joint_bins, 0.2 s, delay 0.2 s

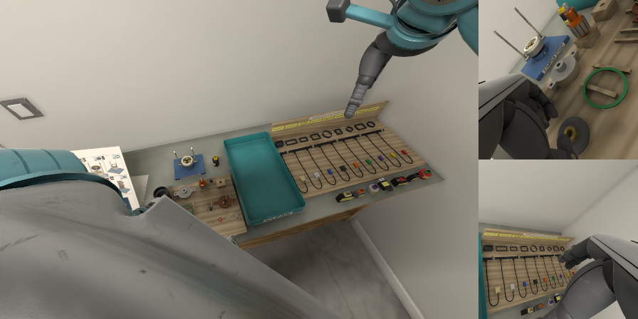R joints 90 5 -63 95 51 -112 73, 458 22 577, 0 0 -100, 100 0 0, 96, tips 15 -12 123, 21 106 124, 4 106 125. L joints -45 22 12 92 0 -17 41, 146 453 33, 2 0 -100, -89 -46 -2, 15, tips 17 -26 107, 17 -69 107, 6 -43 74. Torso joints 592. Base. Camera 76 41 782, 51 33 -79, 55 -84 0

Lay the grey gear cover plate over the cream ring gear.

128 128 128 128 128 128 128 255 128 128 128 128 128 128 128 128 128 132 127 127 120 127 132 127 40 128 128 128 128 128 128 128 128 128 128 128 128 128
